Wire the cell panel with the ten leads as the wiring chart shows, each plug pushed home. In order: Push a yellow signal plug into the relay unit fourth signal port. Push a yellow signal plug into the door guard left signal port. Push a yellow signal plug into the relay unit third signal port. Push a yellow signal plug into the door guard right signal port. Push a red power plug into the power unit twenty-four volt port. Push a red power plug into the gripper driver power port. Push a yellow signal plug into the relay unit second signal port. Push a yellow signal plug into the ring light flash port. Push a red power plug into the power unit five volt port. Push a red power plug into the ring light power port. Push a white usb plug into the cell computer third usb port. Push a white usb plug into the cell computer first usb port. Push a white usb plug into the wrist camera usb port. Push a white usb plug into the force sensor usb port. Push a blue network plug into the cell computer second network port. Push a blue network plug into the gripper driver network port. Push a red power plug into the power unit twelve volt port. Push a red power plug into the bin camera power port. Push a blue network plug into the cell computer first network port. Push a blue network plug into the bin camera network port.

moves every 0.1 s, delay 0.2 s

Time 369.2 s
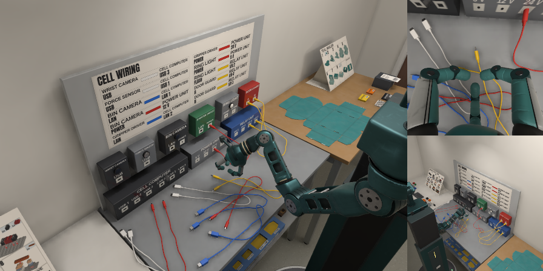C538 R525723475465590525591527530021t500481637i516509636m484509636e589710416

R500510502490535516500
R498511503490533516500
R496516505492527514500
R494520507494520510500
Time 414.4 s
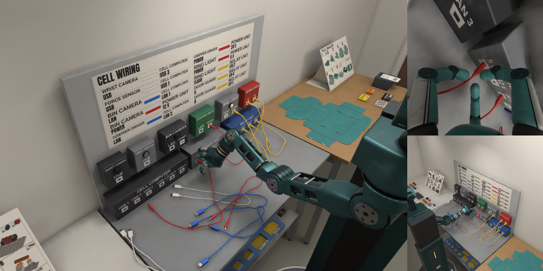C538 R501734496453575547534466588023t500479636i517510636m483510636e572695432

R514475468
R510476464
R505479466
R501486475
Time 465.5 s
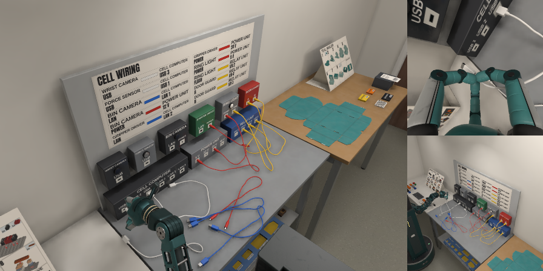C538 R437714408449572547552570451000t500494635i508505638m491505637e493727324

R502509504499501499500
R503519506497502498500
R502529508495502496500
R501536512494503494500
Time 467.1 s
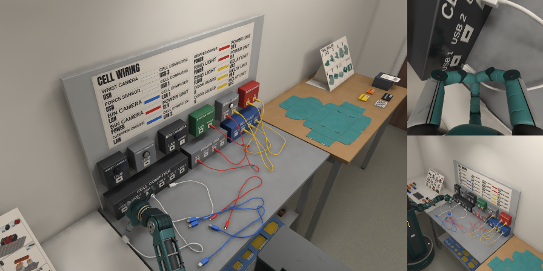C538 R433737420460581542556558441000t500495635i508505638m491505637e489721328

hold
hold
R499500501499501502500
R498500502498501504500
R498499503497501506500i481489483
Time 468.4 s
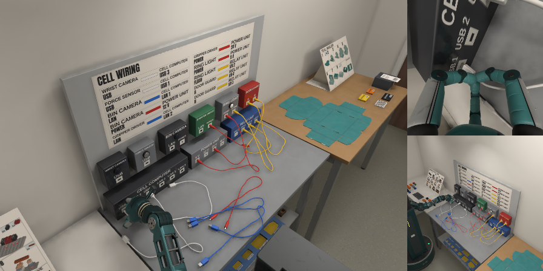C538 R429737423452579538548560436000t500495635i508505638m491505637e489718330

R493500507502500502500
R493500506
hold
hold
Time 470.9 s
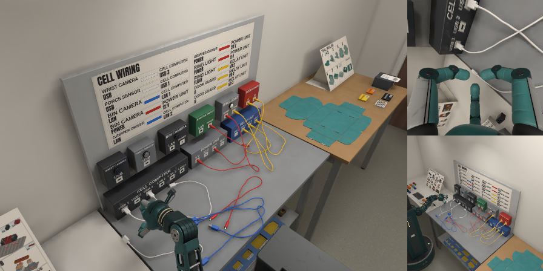C538 R449720404450577540547562437024t500480637i517510637m482510636e499730323

R479514481500498492500
R472520477500496489500
R471528483499496490500
R476532493499498494500
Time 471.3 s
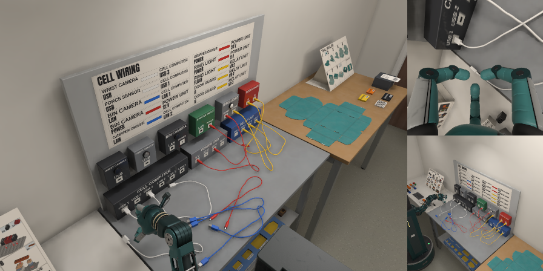C538 R445723400455580539552559438023t500480637i517510637m482510636e496731320

R485527501500499497500
R493517503
R498507502
hold
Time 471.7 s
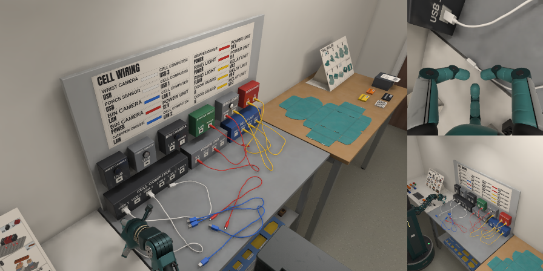C538 R435735395462585537560553440023t500480637i517510637m482510636e491733315

R500500500
hold
hold
R497503503
R493507506500501500500
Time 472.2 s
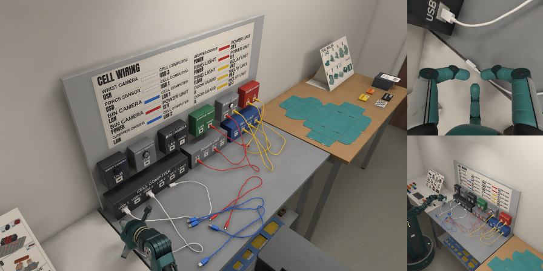C538 R434737396462585537561553441023t500480637i517510637m482510636e491734314

R491510507
R491513507500501500500
R494513505
R497512503
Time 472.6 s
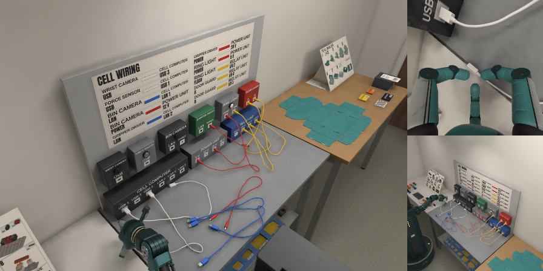C538 R431741398463585537560553440023t500480637i517510637m482510636e490733315

R499510501
R499506500
R500504500
hold
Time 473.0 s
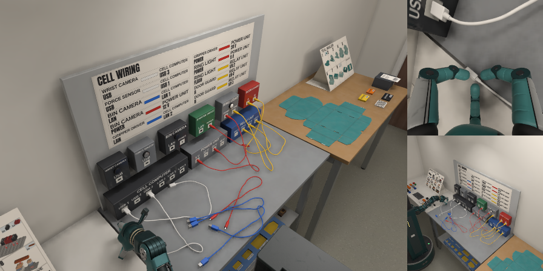C538 R430745400463585538560553440023t500480637i517510637m482510636e489733314

Ri501500500m500500501
Rt500503500i498499500m502499501
Rt500505500i496498500m504498501
Rt500501500
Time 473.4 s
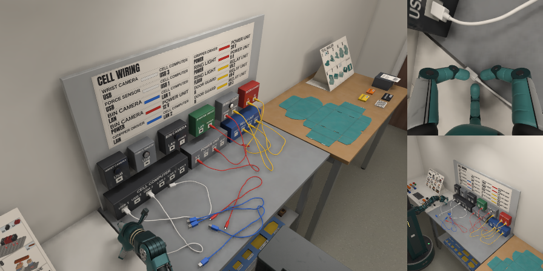C538 R430745400463585538560553440023t500480637i517510636m483510636e489733314

Rt500498500i496497500m505497500
R500503500i496498500m505497500
Ri496498500m505497500
Ri496498500m505497500
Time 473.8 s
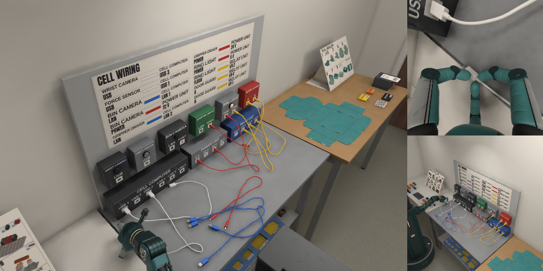C538 R430745400463585538560553440016t500481637i513507636m487508637e489733314

Ri496498500m505497500
Ri496498500m505497500
Rt500504498i496498497m504498496
Rt500510495i490494491m510494490
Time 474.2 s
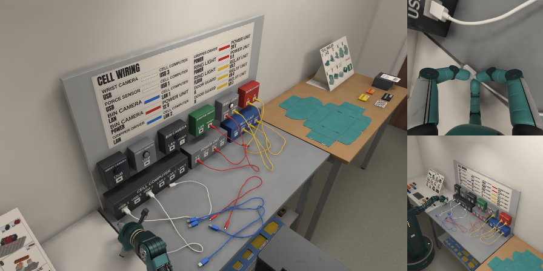C538 R430746400463585538560553440010t500480637i510506637m491505638e489733314

Rt500514492i484491485m516491484
Rt500512493i483490485m517490484
Rt500507497i482490485m518490484
hold
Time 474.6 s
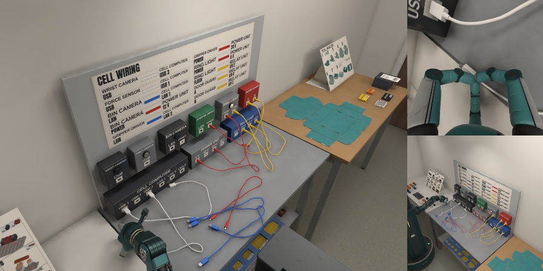C538 R430746400463585538560553440002t500492631i509505636m492504637e489733314

Ri482489485
Rt500505498m519489484
Ri481489484
Rt500505497m519489483
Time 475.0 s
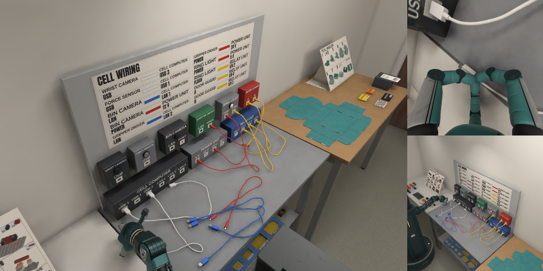C538 R430746400463585538560553440001t500493631i509505637m492504637e489733314

R499498500t500506496m520489482
R499494500i480489483
R500487500
R501483500
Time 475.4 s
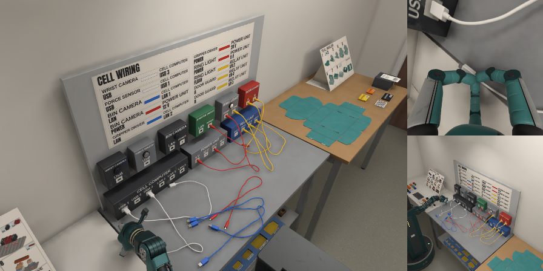C538 R430745400463585537560553440001t500493632i509505638m492504638e489733314

R501482500m520488482
R500485500
R500491500
Ri480488482
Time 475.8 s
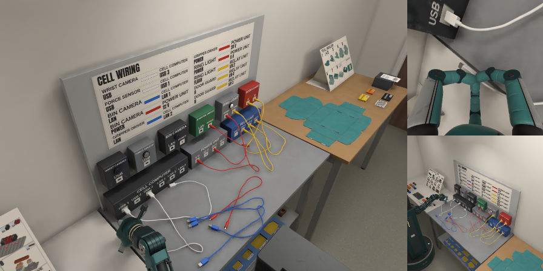C538 R430738400463585537560553440000t500493632i509505638m492504638e488732316

hold
hold
R501494504t500507496
R503486509501500501500
R506475516502500502500m521488481
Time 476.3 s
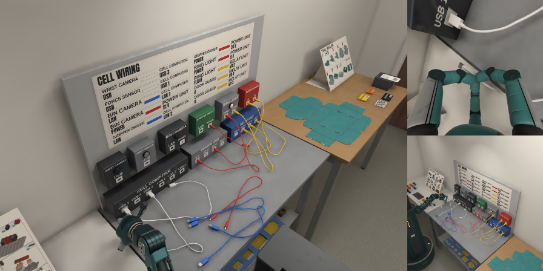C538 R430737400463585537560553440000t500493633i509505638m492504638e488731317

R508466523503500503500t500507495
R510459528504499504500
R511455530505499505500i479488481
R510455531505499504500
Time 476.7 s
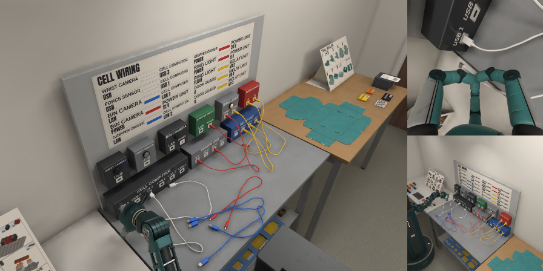C538 R432724408460582540558557442000t500493633i508505638m493504639e488725323

R507458531504499504500
R499470529
R491484525
R488494518
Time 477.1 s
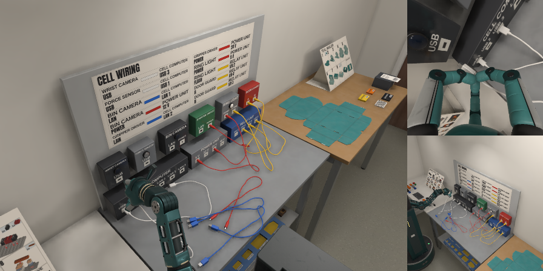C538 R435706422454577544555564446000t500493633i508505639m493504639e490712335

R490499511
R494501505
hold
hold
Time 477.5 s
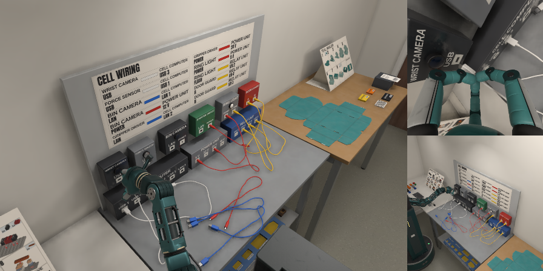C538 R431703429454577544555564446000t500493633i508505639m493504639e487702340

R500500500501501500500
hold
hold
hold
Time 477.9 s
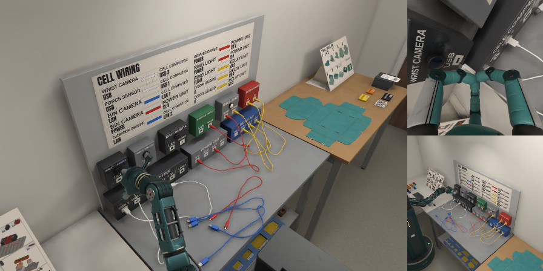C538 R431704429454577545555564446000t500493633i508505639m493504639e487702340

R500500499
R498500498 B498500500
R496500496 B495500500
R495500495 B492500500
R494500494 B491500500
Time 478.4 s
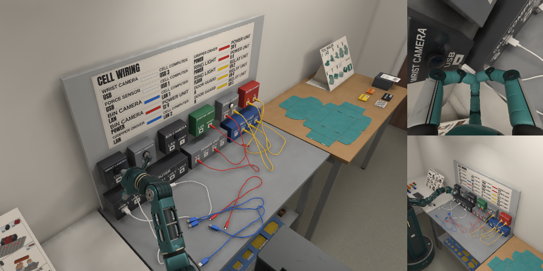C538 R430703429454577545555564446000t500493633i508505639m493504639e487703339

R493499492 B489500500
R491499491 B487500500
R490500490 B486500500
R490500490 B485500501
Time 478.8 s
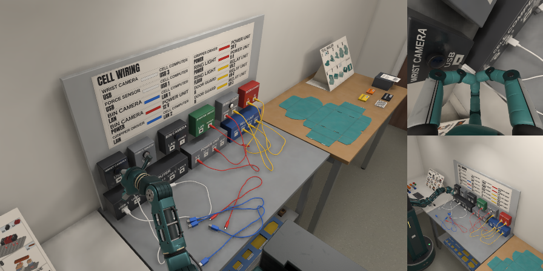C538 R431703429454577545555564446000t500493633i508505639m493504639e488704341

R490500489 B485500501
R490500489 B485500500
R490500489 B485500500
R490500490 B486500500
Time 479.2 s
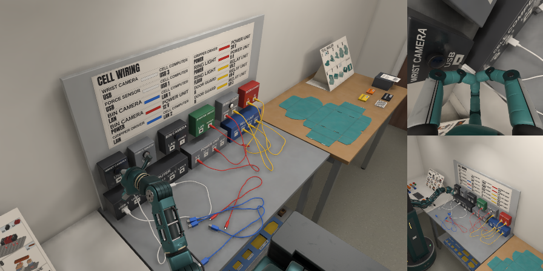C538 R430703429454577545555564446000t500493633i508505639m493504639e490706343

R491500492 B487500500
R492500492 B489500500
R494500493 B491500500
R495499495 B493500500
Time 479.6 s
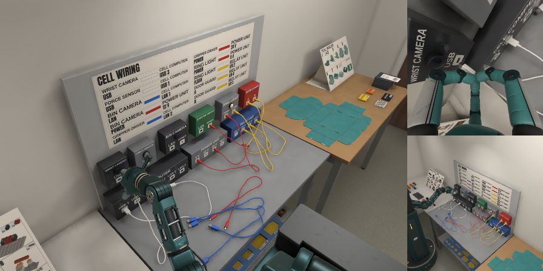C538 R430703429454577545555564446000t500493633i508505639m493504639e491708345

R497499496 B495500500
hold
R499500499
hold
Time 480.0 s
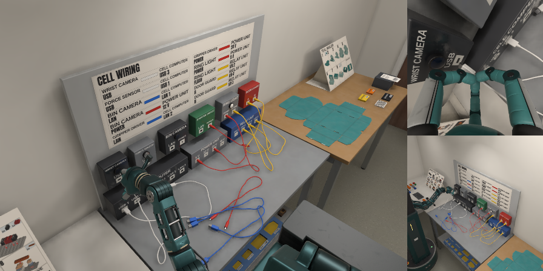C538 R431703429454577545555564446000t500493633i508505639m493504639e492709346

hold
hold
R500500501497500500500
R499499501494499500500
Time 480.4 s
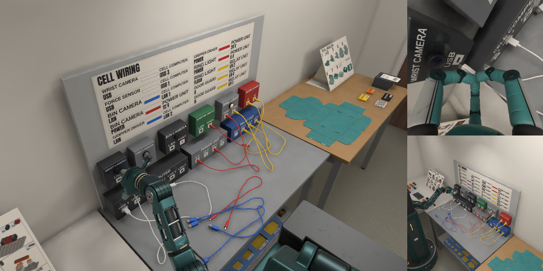C538 R430703429454577545555564446000t500493633i508505639m493504639e492709346

R498498502489498500500
R498499503485498500500
R498498503483498500500
R498499503482498500500
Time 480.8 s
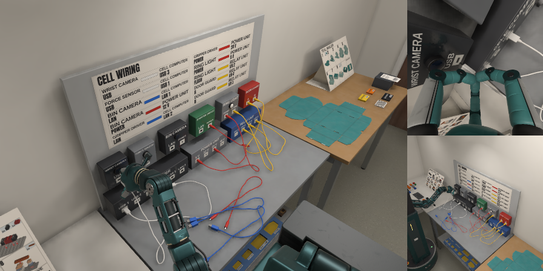C538 R430703430454582534556557440000t500493633i508505639m493504639e492704349

R498499503484498500500
R498499502488499500500
R498499503494500500500
R495500505498500500500
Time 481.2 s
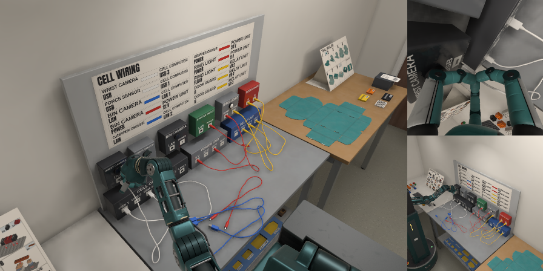C538 R429703430454588512558540429000t500494633i508505639m492504639e492688356

R494501505
R493502504t500507494m522487480
R492502504501500500500i479488481
R491503503502500501500
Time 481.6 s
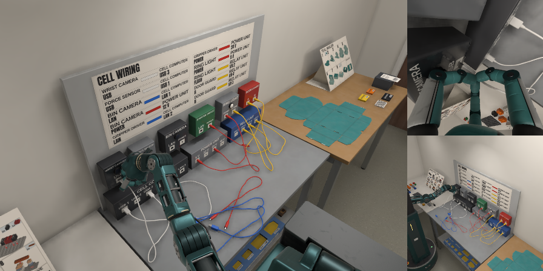C538 R429702431453588509557538428000t500494634i508505639m492504639e492681357

R491503501502500502500
R491502501503501502500
R491502502504501503500
R490501503504501503500i478487480
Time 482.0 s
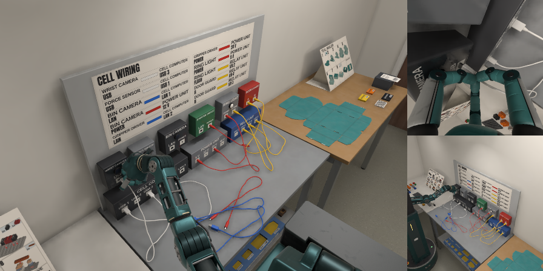C538 R428703433450586512555542428000t500494634i508505639m492504639e492683357

R490500504504501504500
R490500504505501504500
R491500505505501504500
R490500506505501504500
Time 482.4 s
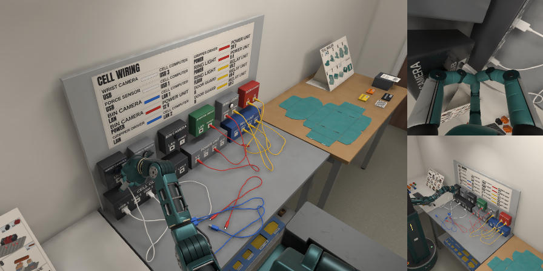C538 R428703432446582518551549429000t500494633i509505639m492504639e493690356

R490499506505502505500
R489498506506502505500
R488498507505501504500
R488497508504501504500
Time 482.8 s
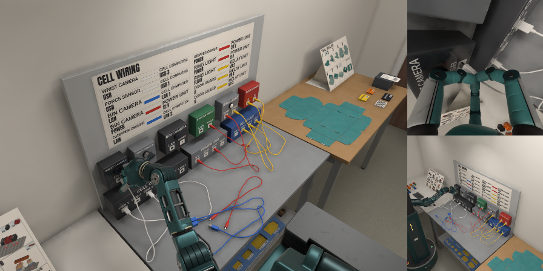C538 R427704432442578523547555431000t500494633i509505639m492504639e493696354

hold
R488496508503500502500
hold
hold
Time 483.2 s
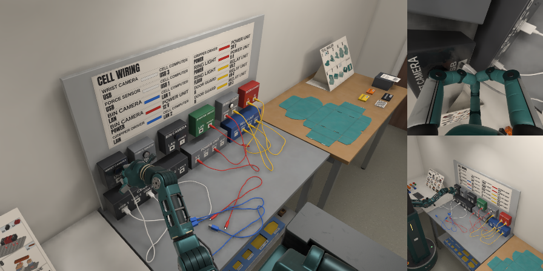C538 R427704432440576526544558432000t500494633i509505639m492504639e494700352

R490496507500500500500
R492496505498499498500
R495497502496497495500
R498497498493496493500
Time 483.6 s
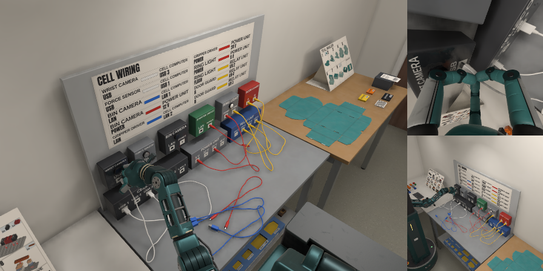C538 R427704432441577525545557431000t500494633i509505639m492504639e494699353

R502498495491496491500t500508494
R506499492492497491500
R507499493494497494500
R505499496496498496500
